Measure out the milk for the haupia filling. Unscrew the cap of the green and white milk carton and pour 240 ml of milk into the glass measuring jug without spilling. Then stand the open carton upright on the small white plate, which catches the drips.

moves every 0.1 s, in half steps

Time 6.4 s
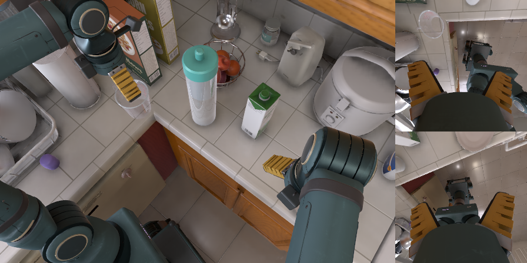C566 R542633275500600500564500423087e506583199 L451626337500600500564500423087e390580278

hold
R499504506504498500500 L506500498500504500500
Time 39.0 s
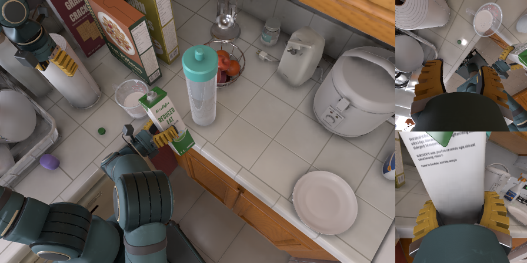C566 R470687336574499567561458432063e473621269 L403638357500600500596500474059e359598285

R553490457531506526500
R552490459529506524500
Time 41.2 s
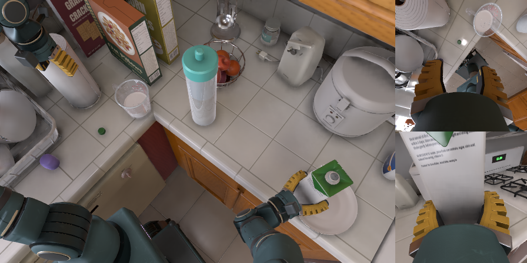C566 R573684285589500546546500411063e526606230 L403638357500600500596500474059e359598285

R606506487500506500500
R576534492500504500500
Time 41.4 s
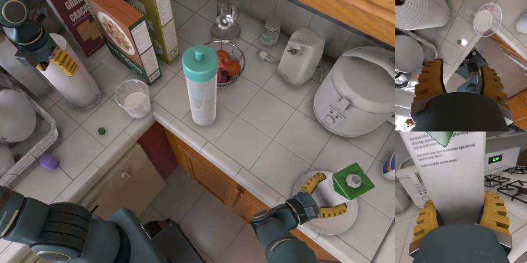C566 R584685284590500544544500410063e529608228 L403638357500600500596500474059e359598285

R542558495
R512560500
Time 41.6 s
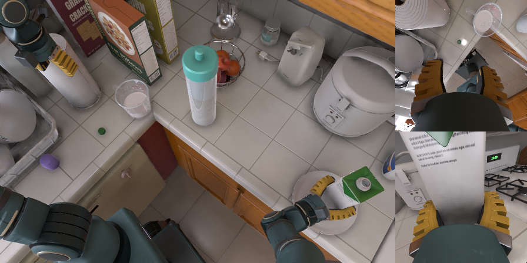C566 R589689283590500543543500410063e533613230 L403638357500600500596500474059e359598285

R501540502
R497526502
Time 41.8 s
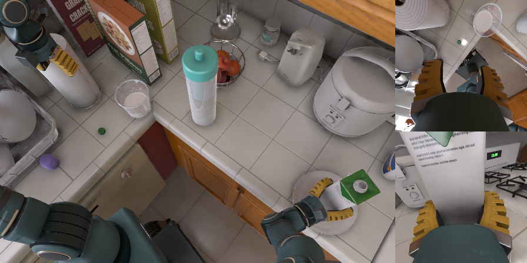C566 R590695283590500543543500410063e534617232 L403638357500600500596500473059e359598285

R498518501
R498510501
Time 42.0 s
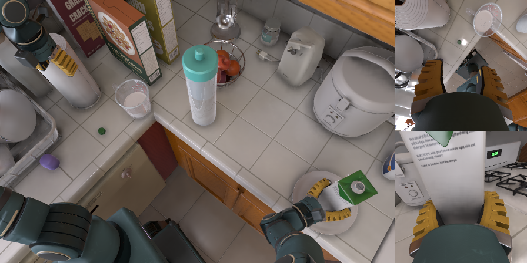C566 R590697283590500543543500410063e535619233 L403638357500600500596500474059e359598285

hold
hold
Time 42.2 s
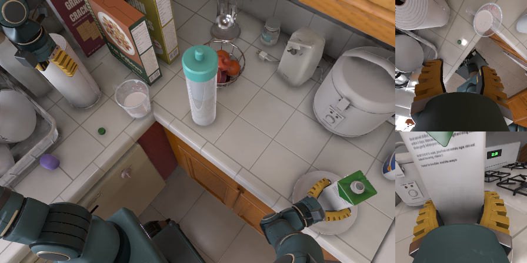C566 R590697283590500543543500410063e535619233 L403638357500600500596500474059e359598285

R500498500500500500500
hold
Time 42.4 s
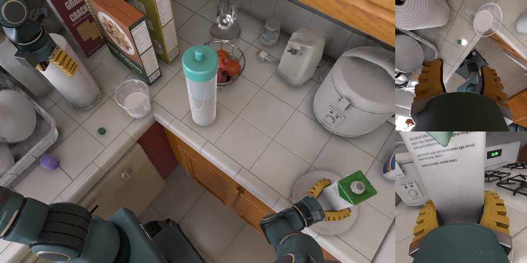C566 R590697283590500543543500410063e535619233 L403638357500600500596500474059e359598285

hold
hold
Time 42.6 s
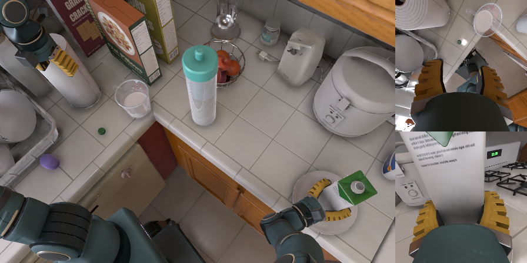C566 R590697283590500543543500410063e535619233 L403638357500600500596500474059e359598285

R500500500500500500519
hold
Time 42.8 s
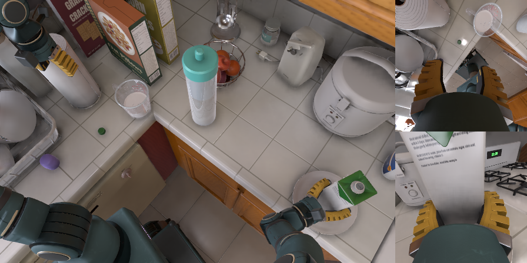C566 R590697283590500543543500410063e535619233 L403638357500600500596500474059e359598285

hold
hold
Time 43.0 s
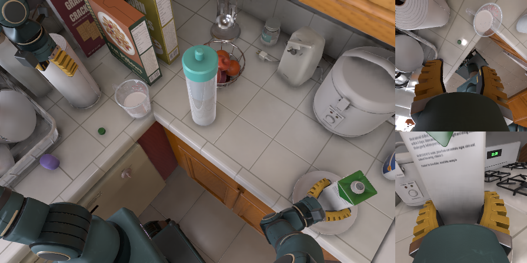C566 R590697283590500543543500410063e535619233 L403638357500600500596500474059e359598285

hold
hold
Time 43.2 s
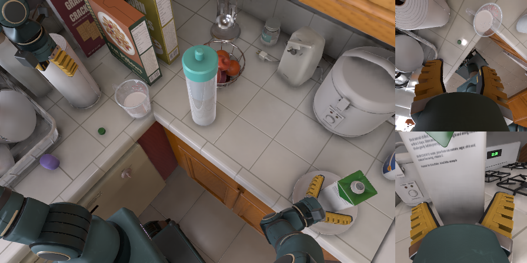C566 R590697283590500543543500410087e535619233 L403638357500600500596500474059e359598285

hold
hold
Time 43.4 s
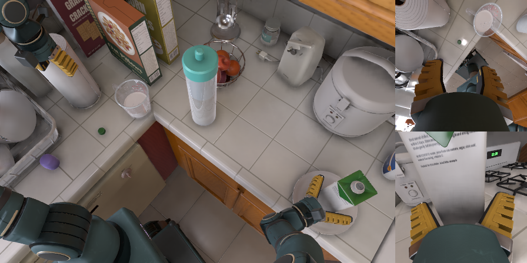C566 R590697283590500543543500410087e535619233 L403638357500600500596500474059e359598285

hold
R491502496
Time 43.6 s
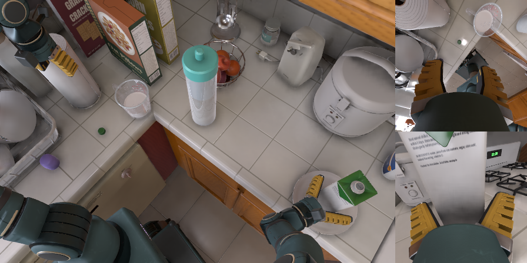C566 R590697283590500543543500410087e535619233 L403638357500600500596500474059e359598285

R477504491
R457500480
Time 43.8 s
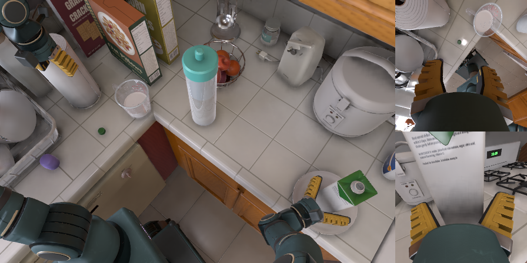C566 R588698282590500543543500410087e535619233 L403638357500600500596500474059e359598285

R440494472
R426478466
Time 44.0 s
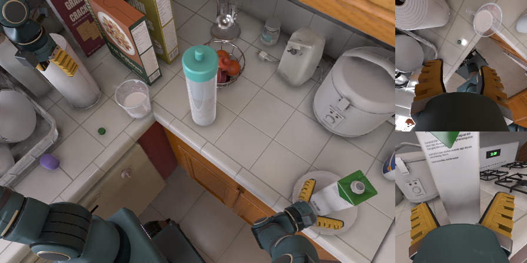C566 R584698280590500543543500410087e534617233 L403638357500600500596500474059e359598286

R424464463
R437460469
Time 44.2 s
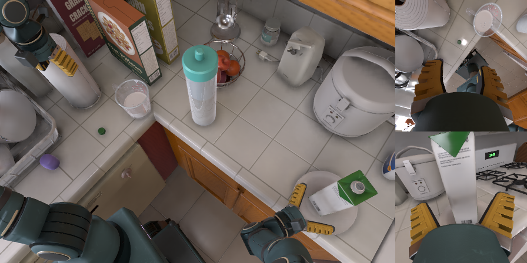C566 R574694276590500543543500410087e531613232 L403638357500600500596500474059e359598286

R458466479
R480480491
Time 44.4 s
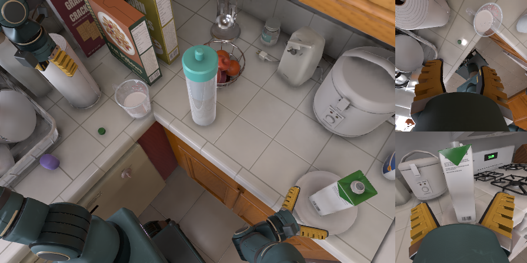C566 R569691273590500543543500410087e529609230 L403638357500600500596500474059e359598286

R493492497
hold
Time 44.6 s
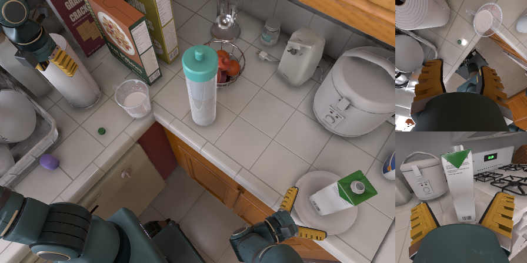C566 R568689273590500543543500410087e529608229 L403638357500600500596500474059e359598286

hold
R500500500
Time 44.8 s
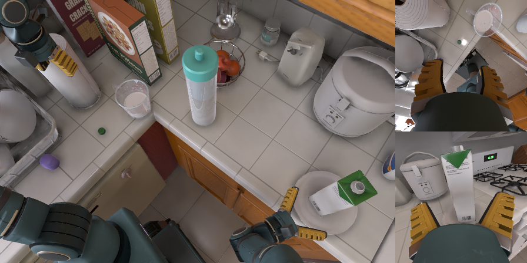C566 R568689273590500543543500410087e529608229 L403638357500600500596500474059e359598285

hold
hold
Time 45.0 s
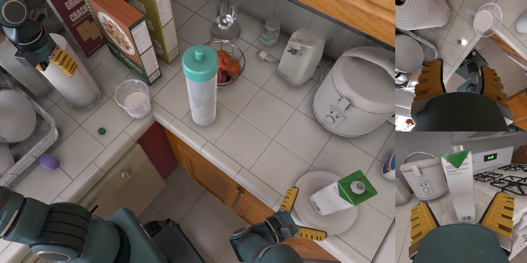C566 R568689273590500543543500410087e529608230 L403638357500600500596500474059e359598285

hold
hold
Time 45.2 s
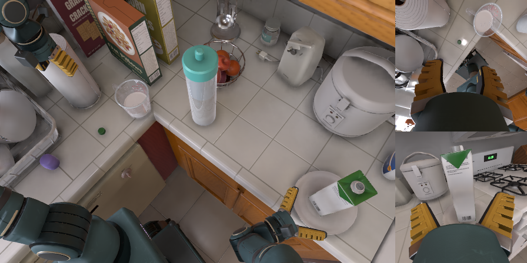C566 R568689273590500543543500410087e529608230 L403638357500600500596500474059e359598285

hold
hold
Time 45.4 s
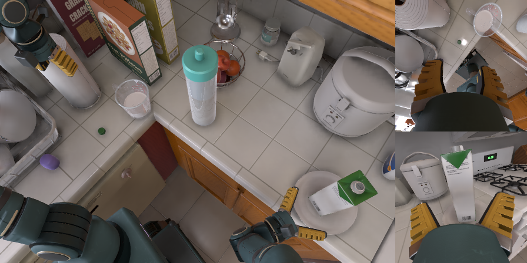C566 R568689273590500543543500410087e529608230 L403638357500600500596500474059e359598285

hold
hold
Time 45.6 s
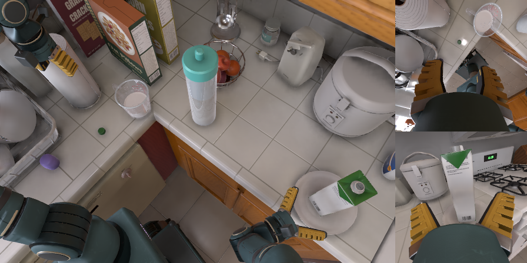C566 R568689273590500543543500410087e529608230 L403638357500600500596500474059e359598285

hold
hold
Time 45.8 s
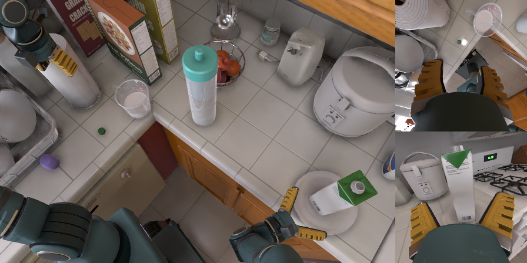C566 R568689273590500543543500410087e529608230 L403638357500600500596500474059e359598285

hold
hold
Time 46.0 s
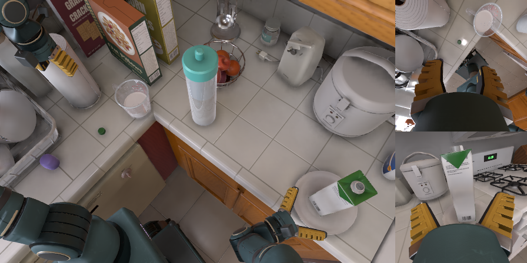C566 R568689273590500543543500410087e529608230 L403638357500600500596500474059e359598285

done
